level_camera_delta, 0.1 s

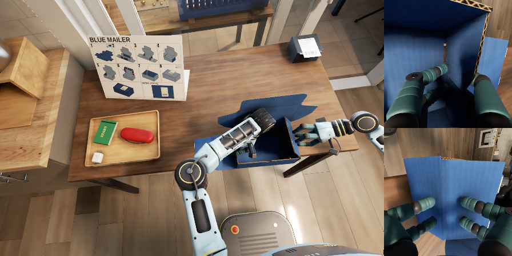R 318 774 273, -86 50 -6, -50 -86 -4, 35, tips 19 -26 110, 19 26 110, -19 26 110, -19 -25 110. L 97 842 259, -35 92 -16, -93 -37 -9, 0, tips 19 8 130, 19 -6 130, -19 -3 127, -19 11 132. Base. Camera 859, -9 91 40, 100 10 0

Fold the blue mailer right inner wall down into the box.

R497500500500500498503t500500500i500506502m500510503r500499500 L499506499498500502500t500486493i500506498m500504499r500493498 B500500500
